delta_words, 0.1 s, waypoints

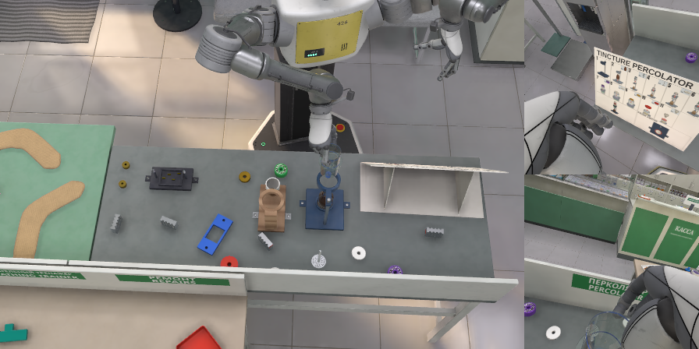R 174 1625 895, 30 95 -10, -31 0 -95, 34, tips 14 16 126, 16 85 127, 7 49 67, -11 46 60. L 479 1520 1156, -47 87 16, -70 -48 53, 104, tips 9 10 133, 25 -112 135, 6 -113 135, -11 -113 131. Base. Camera 2812, -2 89 45, 100 2 0

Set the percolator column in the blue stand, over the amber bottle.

R right 5 down 41 ccw 6 close 16t500514498i501487497m500499501r500499501 L left 1 tipaway 0t500500500i500500500m500500500 B500500500
